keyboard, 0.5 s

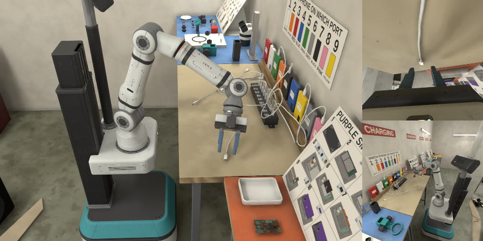R 152 739 837, -18 70 -69, 97 1 -23, 42. Base. Camera 772, -1 59 81, 100 1 0

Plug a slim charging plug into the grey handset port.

> a1 f4 s1 q1 x21
